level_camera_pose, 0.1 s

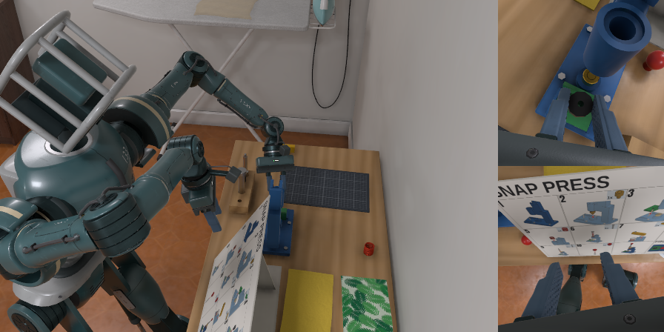R -72 868 926, 27 96 5, 4 4 -100, 45. L 92 1085 1258, 8 76 -64, -99 -1 -13, 26. Base. Camera 1173, 0 61 79, 100 -1 0
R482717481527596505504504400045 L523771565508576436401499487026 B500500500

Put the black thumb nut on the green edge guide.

L523773565508576436401499487000
